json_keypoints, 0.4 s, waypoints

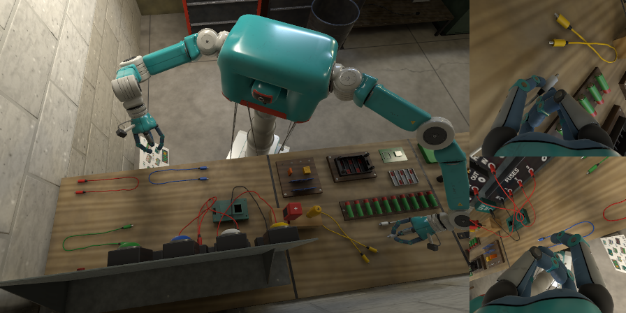R 517 -279 1107, 43 42 -80, -57 -56 -60, 0, tips 0 22 80, 15 0 123, 0 -7 98, -15 0 123. L 426 653 900, 38 -47 -80, 50 -62 60, 0, tips 0 -22 80, 14 0 124, 0 8 98, -7 0 121. Base. Camera 765 112 1860, -39 -15 -91, -37 93 1
{"right": {"points": [465.7, -328.7, 1203.2, 523.0, -273.2, 1112.9, 511.5, -284.4, 1100.9], "thumb": [0.0, 22.2, 80.0], "index": [15.3, 0.0, 122.9], "middle": [0.0, -7.4, 98.2], "ring": [-15.4, 0.0, 123.3]}, "left": {"points": [381.2, 709.5, 996.4, 431.5, 647.2, 906.4, 421.4, 659.7, 894.4], "thumb": [0.0, -21.8, 79.8], "index": [14.1, 0.0, 124.4], "middle": [0.0, 7.9, 97.7], "ring": [-7.3, 0.0, 121.1]}, "base": [0.0, 0.0, 0.000]}

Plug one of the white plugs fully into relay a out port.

{"right": {"points": [465.5, -328.6, 1203.2, 522.8, -273.1, 1113.0, 511.3, -284.3, 1101.0], "thumb": [0.0, 23.6, 85.4], "index": [15.2, 0.0, 123.0], "middle": [0.0, -17.3, 87.4], "ring": [-15.3, 0.0, 123.3]}, "left": {"points": [378.4, 705.1, 1048.9, 434.7, 643.2, 962.3, 424.3, 654.7, 949.6], "thumb": [0.0, -23.4, 85.1], "index": [-1.6, 0.0, 116.4], "middle": [0.0, 16.9, 86.8], "ring": [9.3, 0.0, 109.9]}}
